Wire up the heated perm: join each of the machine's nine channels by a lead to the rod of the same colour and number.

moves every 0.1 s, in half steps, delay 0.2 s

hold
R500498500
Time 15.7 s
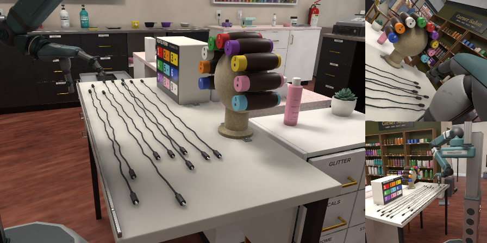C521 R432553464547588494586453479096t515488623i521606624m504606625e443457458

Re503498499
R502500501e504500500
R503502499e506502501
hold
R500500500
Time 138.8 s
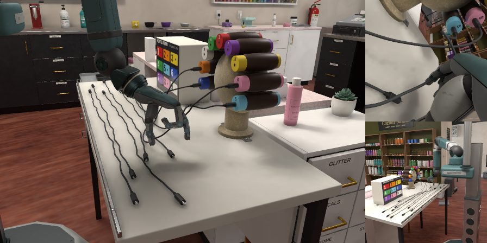C521 R494578423517591463598483503049t515503625i515591625m506544574e437448445

R497482501508504511500i499503500
R496474500511506514500
R494472499513508515500
R494470499515510516500
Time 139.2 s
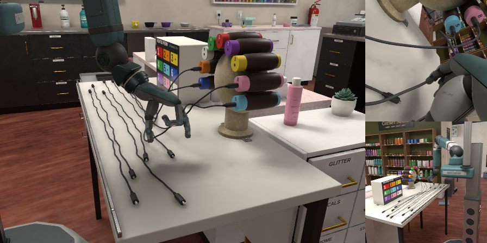C521 R493575423510594468599490499053t515501625i515594625m506544574e436443446

R494468499515510516500i500499500m501500501
R496464500514510518500
R496464500514510518500
R497460501514510518500i500499500
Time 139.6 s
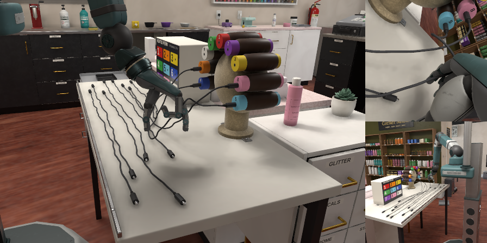C521 R491569424499597477600500493053t515501625i515594625m507544575e432436446

R497456501512508517500
R499452502512508517500i500499500m499500500
R499450502513508519500
R501448503513508519500
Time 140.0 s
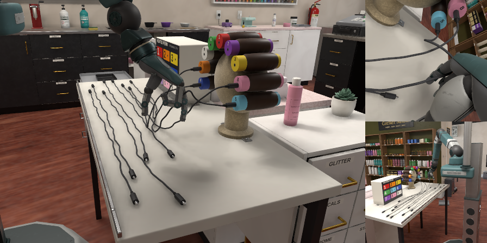C521 R490559425484598487598514486053t515501625i515593625m506544575e428428448

R503444504511508519500
R503442504511508519500
R503442504509508518500
R503452504508506515500
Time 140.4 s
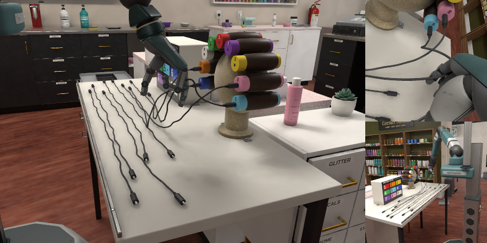C521 R490549425472596496595527483053t515501625i515593625m506544575e424423449

R504462502506504511500
R502480501m500500499
R500492500501502503500
hold
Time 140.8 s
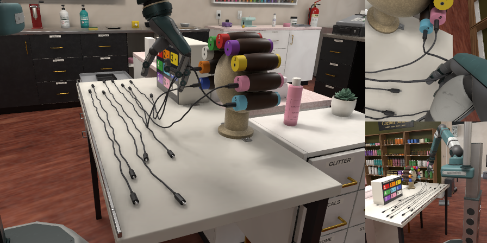C521 R490541426464593501592535481053t515501625i515593625m506544574e422420450

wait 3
Rt500494500i500507500
R500494500501502498500t500488499i500514498
R500490500501504498500i500515497
R500488500501506498500i500509497
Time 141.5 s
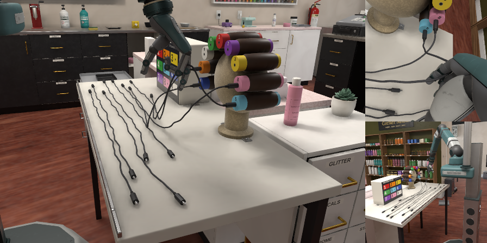C521 R490541426464593501592535481058t515497625i515598625m506544574e422420450

R500488500501506498500i500504498m500500501
R501488498501508498500i500502499
R501486498501508498500i499500499
R498486499501506498500i499500499
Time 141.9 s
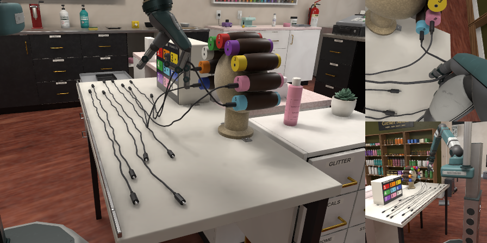C521 R490538426466594504591534477072t515489623i516608623m506543574e421419451

R498486499501506498500
R500486500501506498500i499501499
R500484500502508496500
R498500499500500500500i498502499
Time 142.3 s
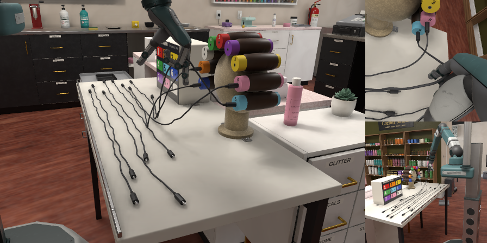C521 R490536426466594506590534474070t515489623i516605624m506543575e420418451

hold
hold
R502498501499500497500
R499498502
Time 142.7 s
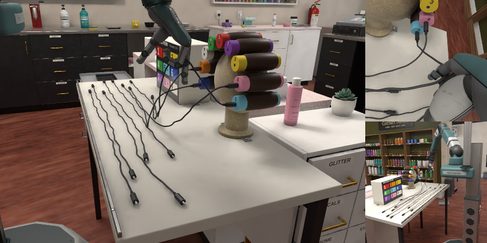C521 R490536426465594506590535474070t515489623i515605624m506544575e420418451

R499498502m500500499
hold
hold
hold
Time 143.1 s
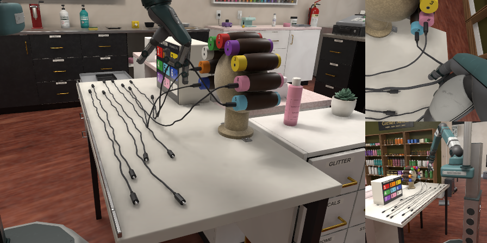C521 R490536426466594506590534474070t515489623i515605624m506544574e420418451

R500496500
R502490501
R502486501499500497500
R502486501
R502486501
R502484501
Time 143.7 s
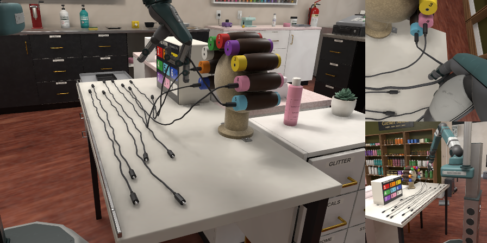C521 R491535426466594506590534474071t515489623i515605624m506544574e419417451

R502484501
R502482501
R502482501i498500500
R502482501
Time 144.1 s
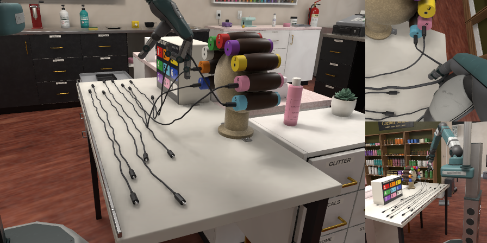C521 R491532426466594506590535475071t515489623i516606624m506544574e419416451

R502482501
R504482502m500500501
R504484502i498499500
R502484501i498498500
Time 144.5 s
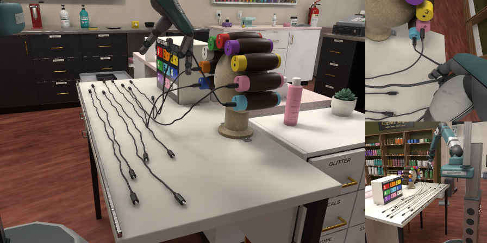C521 R492530426466594506590535475071t515489623i516606623m506544574e418415452

R502484501499500497500
R502482501
R502484501m500499499
R502484501
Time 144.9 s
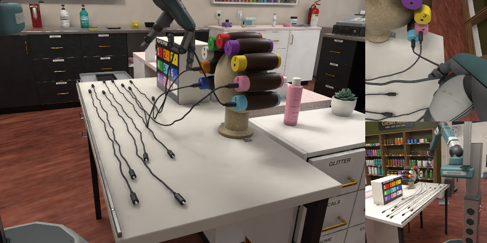C521 R492527427466594506591534475070t515489623i515605624m506544575e417415452

R502486501
R502486501
R504490502i501500501m500501500
R504490502
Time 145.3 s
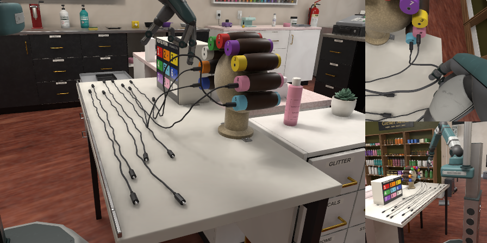C521 R493525427467594506591534475070t515489623i514605623m506543574e416413453

R502490501
hold
hold
hold
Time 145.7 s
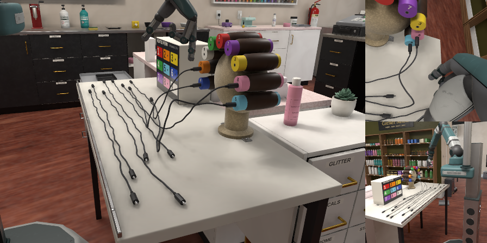C521 R493523427467594506591533475071t515489623i515605624m506544574e416413453

hold
hold
hold
hold
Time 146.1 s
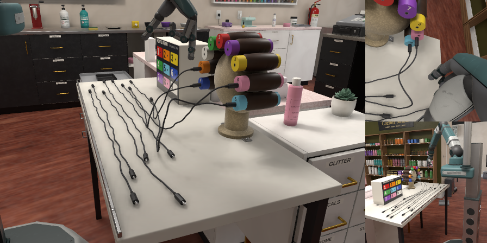C521 R493523427467594506591533475071t515489623i515605624m506544574e416413453

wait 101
R495506520501498498500t500512501i500488501
R489512543500498496500t500515501i500484499
R481518568501496494500t500514498i500486496
R475524586500494491500t500510493i500487485
R473528600501492489500t500511486i501488484
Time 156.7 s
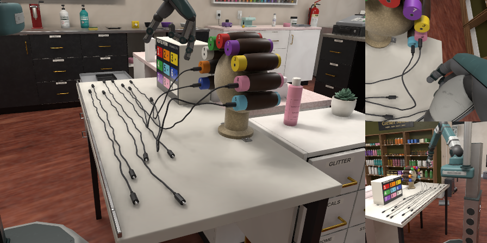C521 R492524432469595505592532476051t515501625i515591624m506544574e414411457

R470530607502492490500t501510485i502490488
R470530612503492488500t501511488i502490495
R470532612503490488500t501512494i501490499
R470532612505488489500i500495500
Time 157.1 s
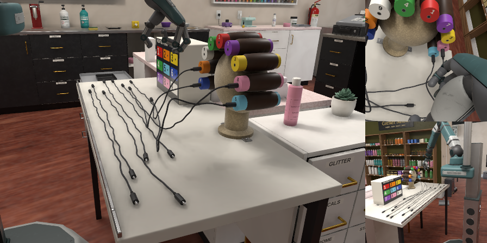C521 R487530452475597505595525481030t516514610i516576608m506544574e412407465

R471532610505488489500t500503499i500496500
R472532613507488490500
R470530612507486490500t500499500
R470530612507486490500t501503500
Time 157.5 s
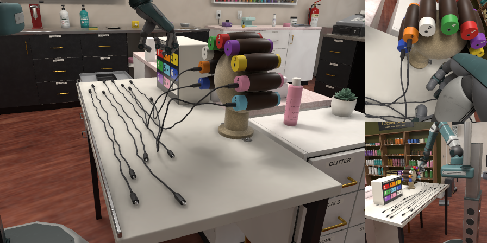C521 R481537477484599506598516491017t516523606i517568608m506544574e412407473

R470530612509486491500
R469532614509486491500t500501500i500498500
R469532614511484492500t500503499i501495498m500500498
R469532614511484492500t500501500i500499500m500499500
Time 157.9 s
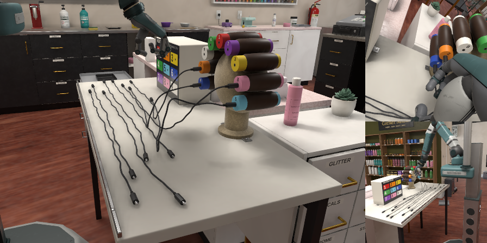C521 R475544499490599510599510502015t517526606i517567608m506544574e415409483

R470532612511484492500i500502500m500500501
R474540607512486493500
R478552603511486494500
R488572587509490495500
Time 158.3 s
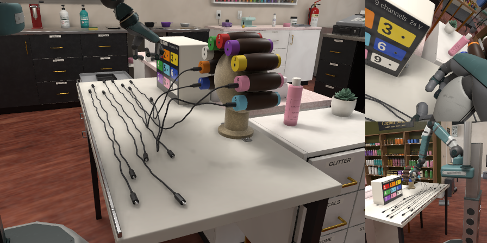C521 R470551521494599516599504514013t517527606i518567607m506544574e418415495

R496590569508492497500
R508600544505496498500
R517600526
R518590513
